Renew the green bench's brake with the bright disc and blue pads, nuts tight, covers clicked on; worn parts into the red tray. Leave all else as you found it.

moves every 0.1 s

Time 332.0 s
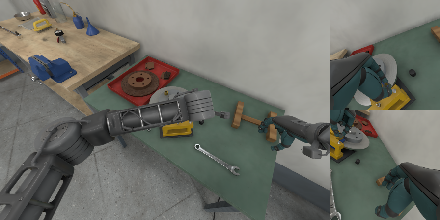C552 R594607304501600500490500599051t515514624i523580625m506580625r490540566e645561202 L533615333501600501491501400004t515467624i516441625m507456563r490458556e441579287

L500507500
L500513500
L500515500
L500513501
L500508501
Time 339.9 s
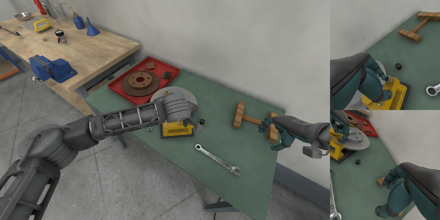C552 R594607304500600500490500599051t515514624i523580625m506580625r490540566e645561202 L532622330500600501443501418016t514472624i514426626m506457574r490460566e429584285

L527501514i502509499
L500500525
L478499522t500500501i500502500
L469500503i499500500
L474500485t490495499
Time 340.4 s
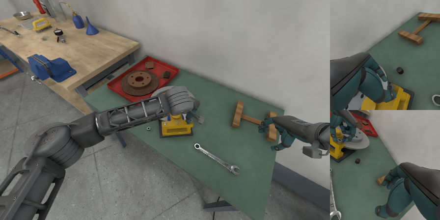C552 R594606304501600500490500599051t515514624i523580625m506580625r490540566e645561203 L531623336500600500443500418015t518476625i515434625m506457574r490460566e430583286

L498500475t496496499
L521501478t500499500
L531501497t501500500e527496504
L528501514i502509499
L501500525i501504500
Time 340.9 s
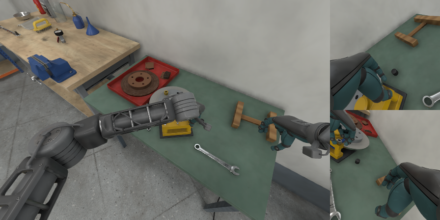C552 R594606304501600500490500599051t515514624i523580625m506580625r490540566e645561203 L538623332500600500443500418013t515472624i515433625m506457574r490460566e435583287

L478499522i500501500
L469500503
L472501485
L497500476t494496499
L521501479t499499500
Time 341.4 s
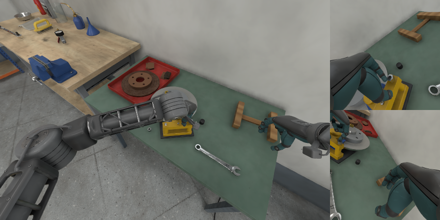C552 R594606304500600500490500599051t515514624i523580625m506580625r490540566e645561202 L529623331500600501443501418013t515473624i515432626m506457574r490460566e427585285

L531500497e527495504
L528501513i502508499
L501500525
L477500522i500501500
L469500503
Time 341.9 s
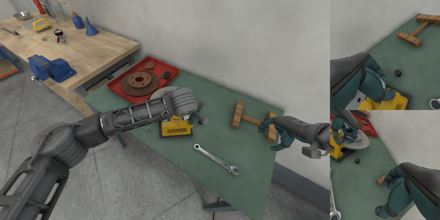C552 R594607304501600500490500599051t515514624i523580625m506580625r490540566e645561203 L535623336501600499442500418017t524477625i516434625m506457574r490460566e433584286

L474500485t490495499
L498500475
L521501478t499499500
L531500497e527496504
L527501514i502509499e528494504
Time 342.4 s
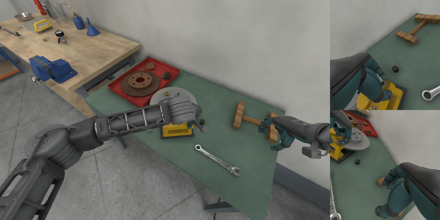C552 R594607304501600500490500599051t515514624i523580625m506580625r490540566e645561202 L536623330500600500443500418014t514473625i515431626m506457574r490460566e433585286

L500500525
L478500522i500501500
L469500503
L474500485t490494499
L499499475
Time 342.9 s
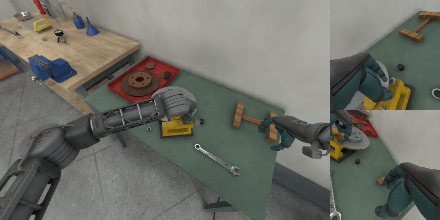C552 R594607304500600500490500599051t515514624i523580625m506580625r490540566e645561202 L529623333501600500443500418013t515473625i516434626m506457574r490460566e427584285

L521500478t500499500
L531500497t501500500i500502499
L528501514i501509499e529493504
L501501525i500503499e509494502
L479500522
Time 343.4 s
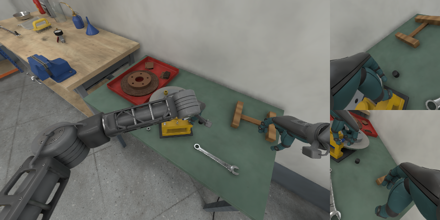C552 R594606304501600500490500599051t515514624i523580625m506580625r490540566e645561202 L537623335500600500442500418013t518473625i515434626m506457574r490460566e435583286

L480500505
L490501490t490498499
L498500490t489496498
Lt496498499
Lt499500500
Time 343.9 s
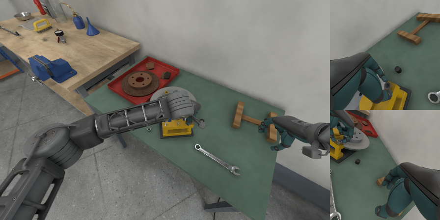C552 R594607304501600500490500599051t515514624i523580625m506580625r490540566e645561202 L533623333501600500443500418012t514472624i515434625m506457574r490460566e431584286

hold
L498500501
L493500504
L487501507
L486501500
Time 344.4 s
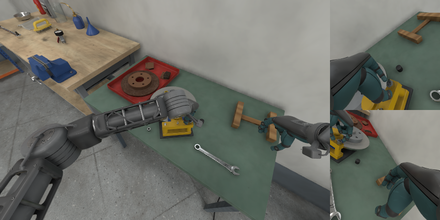C552 R594607304501600500490500599051t515514624i523580625m506580625r490540566e645561202 L530623335500600500443500418012t514473624i515434625m506457574r490460566e429584286

L491500489
L507499481
L523500482
L531500497
L529501513e529494504
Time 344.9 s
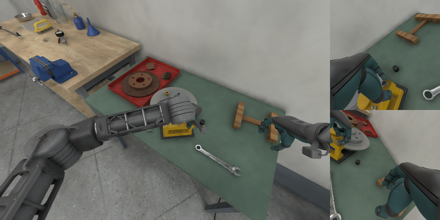C552 R594607304501600500490500599051t515514624i523580625m506580625r490540566e645561202 L535623330500600500443500418014t514473624i515431625m506457574r490460566e432585286

L502500525
L478499523i500501500
L469500503
L473500485
L498500475t496496499
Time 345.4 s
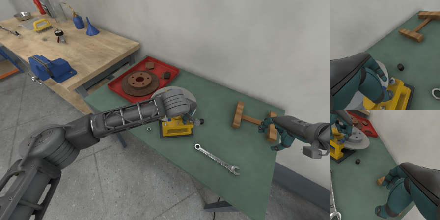C552 R594607304500600500490500599051t515514624i523580625m506580625r490540566e645561202 L529623333500600500443500418014t515474624i515433625m506457574r490460566e427585285

L521501478t499499500
L531500497
L528501513t501500500i502509499e529494504
L501500525
L478499523i500501500
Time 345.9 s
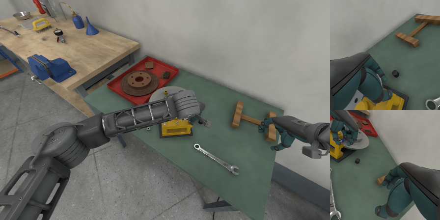C552 R594606304501600500490500599051t515514624i523580625m506580625r490540566e645561203 L537623335500600500442500418013t518474624i516434625m506457574r490460566e435583286

L469500503t497499500
L473501485
L498500475t495496500
L521500478t499499500
L531500497
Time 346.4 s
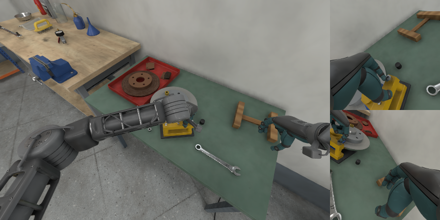C552 R594607304500600500490500599051t515514624i523580625m506580625r490540566e645561202 L531623330500600501444501417016t514473625i514426626m506457574r490460566e429585285

L529501513i502508499
L502501525i500504499e510495502
L478499522e487496500
L469500503
L472501485t490499499
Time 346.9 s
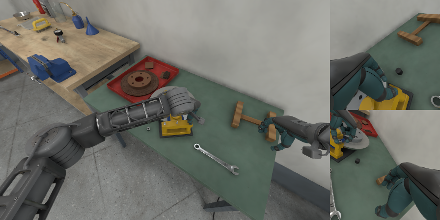C552 R594606304501600500490500599051t515514624i523580625m506580625r490540566e645561203 L532623335501600500443500418014t523475625i515434625m506457574r490460566e430584286

L494500477t490497499
L520500479t498499500
L532500497i500501500
L531501511i501507499
L502501524
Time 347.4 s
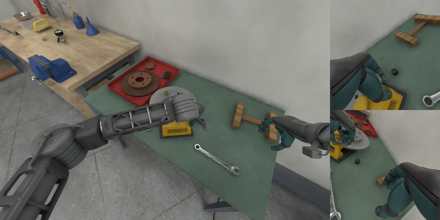C552 R594606304501600500490500599051t515514624i523580625m506580625r490540566e645561203 L538624332500600500443500418013t515472624i515433625m506457574r490460566e435585286

L479499522i500501500e488496500
L480500505
L491500490
L497500491t489496499
L501500495
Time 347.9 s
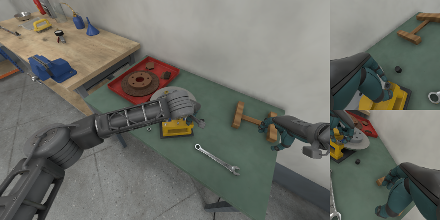C552 R594606304500600500490500599051t515514624i523580625m506580625r490540566e645561202 L533623333500600500443501418013t515473625i515433625m506457574r490460566e431584286

Lt499500500
Lt501500500
L499498500t501503500i500498500
L500487500
L497476500
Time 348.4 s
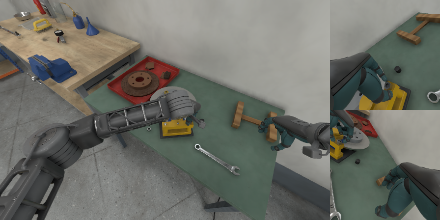C552 R594606304501600500490500599051t515514624i523580625m506580625r490540566e645561202 L533621333500600500443500418015t515474624i515432625m506457574r490460566e431583286

L485476501
L469484503
L457495504e463498493
L452503504e457500489
L450507504
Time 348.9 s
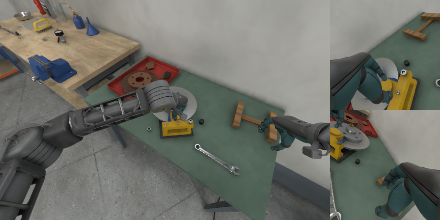C552 R594607304500600500490500599051t515514624i523580625m506580625r490540566e645561202 L516615334500600500443501418016t515475624i515431625m506457574r490460566e416581283

L450507504
L451506504
L452509504
L456517504500499500500
L463528503e475506482
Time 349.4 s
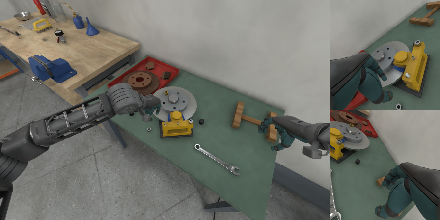C552 R594607304500600500490500599051t515514624i523580625m506580625r490540566e645561202 L490621336501600500443501418016t515475624i515431625m506457574r490460566e395584273

L478539502e485509487
L492545501
L499541500500500501500
L500531500
L500517500
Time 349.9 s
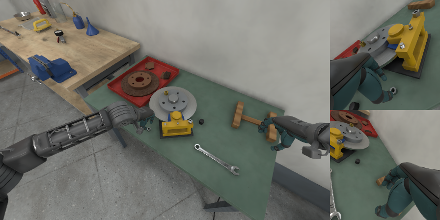C552 R594607304501600500490500599051t515514624i523580625m506580625r490540566e645561202 L484641337500600500443500418016t515475624i515431625m506457574r490460566e392591268

hold
L500500500
hold
hold
L500502500
L500505500
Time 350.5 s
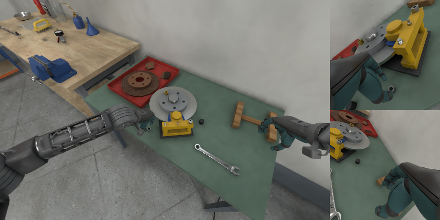C552 R594607304501600500490500599051t515514624i523580625m506580625r490540566e645561202 L484643337500600500443500418016t515475624i515431625m506457574r490460566e392591268

L500506500
L499506500
L499505500
L499505500
L500505500
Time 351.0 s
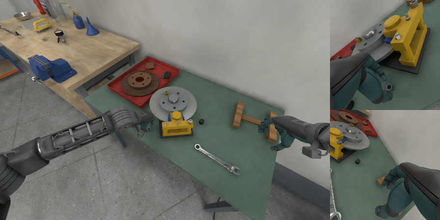C552 R594607304501600500490500599051t515514624i523580625m506580625r490540566e645561202 L484646337500600500443500418016t515475624i515431625m506457574r490460566e392593268

L500506500
L500506500
L500506500
L500506500499500500500
L500505500
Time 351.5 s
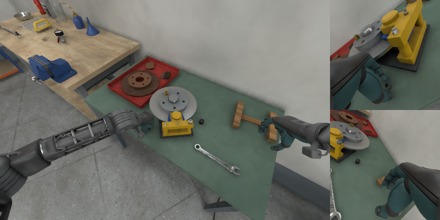C552 R594607304501600500490500599051t515514624i523580625m506580625r490540566e645561202 L484649337500600500443500418016t515475624i515431625m506457574r490460566e393594268

L500505500
L500506499
L500500499
hold
hold
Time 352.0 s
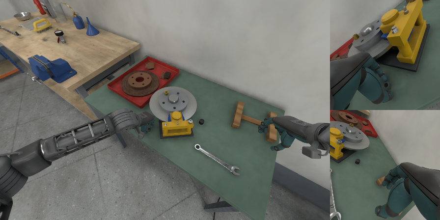C552 R594607304501600500490500599051t515514624i523580625m506580625r490540566e645561202 L484650337500600499443500418016t515475624i515432625m506457574r490460566e393594268

hold
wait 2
L499500499
Lt500495500i500504500
Li500505500
L500500500t500495500i500505500
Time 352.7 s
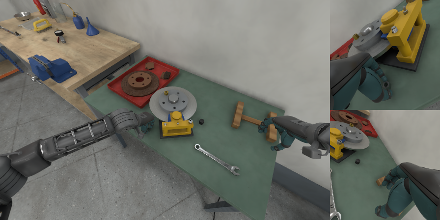C552 R594607304501600500490500599051t515514624i523580625m506580625r490540566e645561202 L484649337500600499443500418010t515471624i515435626m506457574r490460566e393594267

Lt500496500i500505500
Lt500496500i500505500
L500500500t500496500i501506500
Lt500498500i500504500
Lt501495498i501506498m500500499
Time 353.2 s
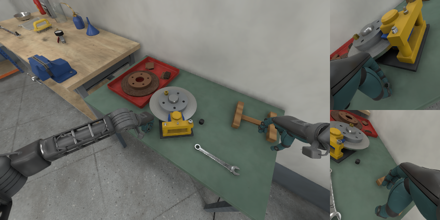C552 R594607304501600500490500599051t515514624i523580625m506580625r490540566e645561202 L484649337500600499443500418005t515468625i515439626m506457574r490460566e393594267

Lt501490497i502510496m500500497r500500497
Lt501485495i502514495
Li502513495m501500497r500500497
Lm501500497r500500497
Lt502486496m500500497
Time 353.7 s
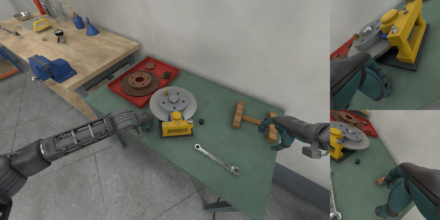C552 R594607304501600500490500599051t515514624i523580625m506580625r490540566e645561202 L484650337500600499443499418004t515467624i516440625m507457570r490460561e393594267

Lm500500497r500500497
hold
L500497500m500500497r500499497
L500486500500499500500
L500472500500497500500m500500497r500499498
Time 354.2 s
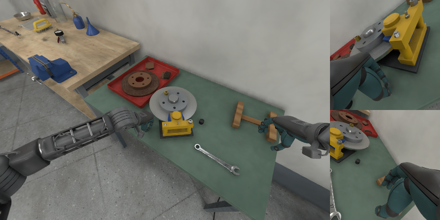C552 R594607304501600500490500599051t515514624i523580625m506580625r490540566e645561202 L484645337500600499444500417004t515467624i516440625m507456566r490459557e392593268

L503460500500492500500
L509454498500487500500m500499498r500499499
L521455494500482500500
L531460491500479500500e528487522
L537463490500478500500e537486525
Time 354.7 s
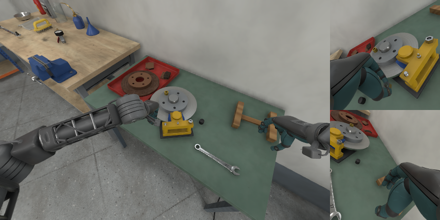C552 R594607304501600500490500599051t515514624i523580625m506580625r490540566e645561202 L493622334501600500472500404004t515467624i516440625m507455563r490458556e399587274

L536467490500480500500e540487523
L529479492500485500500
L519493494501490501500
L509500496
L503500499500499500500
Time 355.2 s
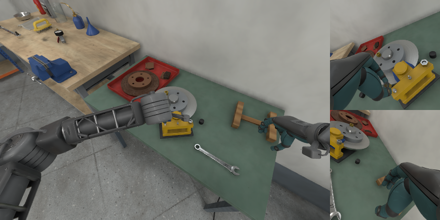C552 R594607304501600500490500599051t515514624i523580625m506580625r490540566e645561202 L505615330500600501492501400004t515467624i516440625m507455563r490458556e414583282

hold
hold
L500512500
L500522499
L500517499
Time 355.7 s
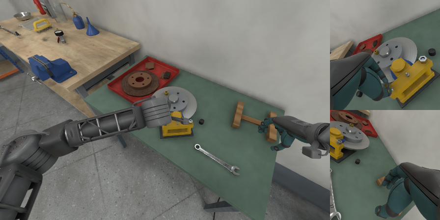C552 R594607304501600500490500599051t515514624i523580625m506580625r490540566e645561202 L505621330500600500492500400004t515467624i516440625m507455563r490458556e414586282

L500506500
hold
hold
hold
L500502500
L500505500
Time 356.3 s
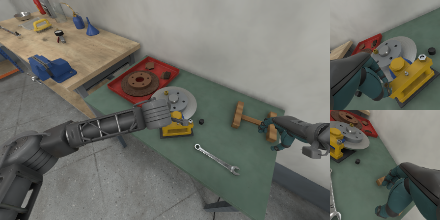C552 R594607304501600500490500599051t515514624i523580625m506580625r490540566e645561202 L505622330500600500492500400004t515467624i516440625m507455563r490458556e414587281

L500506500
L501506500
L500500500
hold
hold
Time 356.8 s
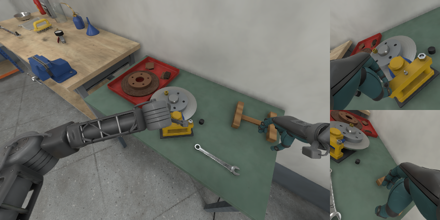C552 R594607304501600500490500599051t515514624i523580625m506580625r490540566e645561202 L505623330500600500492500400004t515467624i516440625m507455563r490458556e414587281

hold
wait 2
L500500500501509499500
L500500500501518499500t503486495m500500499r500499499
L500500500500524500500
L501500500500528500500
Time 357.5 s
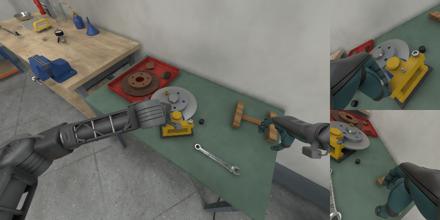C552 R594607304500600500490500599051t515514624i523580625m506580625r490540566e645561202 L505623330501600501469501405004t517467624i516440625m507455563r490457555e409587279

L501500500500525500500
L500500500500520500500t500489497i501510497
L500500500500511499500t500497499i501503499
Lt500501500i500499500
L501500500500500500500t500503500i500497500
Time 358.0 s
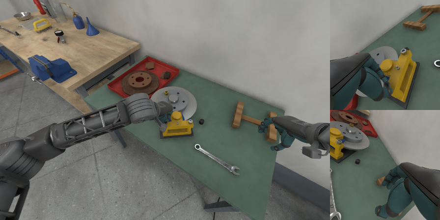C552 R594607304500600500490500599051t515514624i523580625m506580625r490540566e645561202 L505623330501600501443501418006t517468624i516439625m507455563r490457555e405588277

Lt500504500i500497500
hold
Li500498500m500500502r500501502
Lt499501500m500501506r500501505
Li499498500r500501505
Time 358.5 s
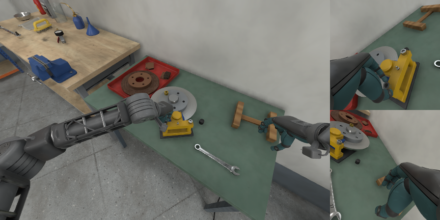C552 R594607304501600500490500599051t515514624i523580625m506580625r490540566e645561202 L505623330501600501443501418011t517472624i516435625m507456565r490458557e405587278

Lt498501500m500501507r500501505
Lr500501505
Lm499500505r500501505
Lm499500502
Lm500499502r500501502
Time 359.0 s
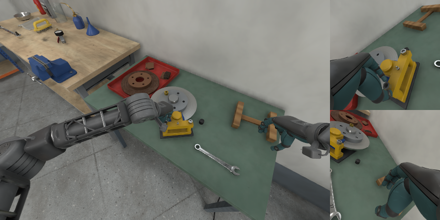C552 R594607304501600500490500599051t515514624i523580625m506580625r490540566e645561202 L505623330501600501443501418012t515472624i515433625m506457573r490459565e405587278

L499500500500501500500
L498499500
L493499504e495495499
L487499507
L486499500
